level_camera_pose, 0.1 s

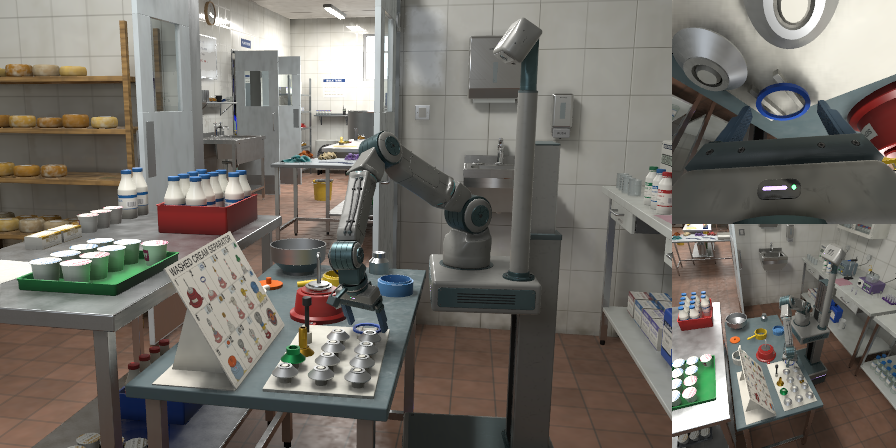R 82 573 1667, 25 90 34, -80 0 60, 95. Base. Camera 609, 0 18 98, 100 0 0
R521643667525590534420500560095 B500500500

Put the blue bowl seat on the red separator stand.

R521644667525591534420500560095
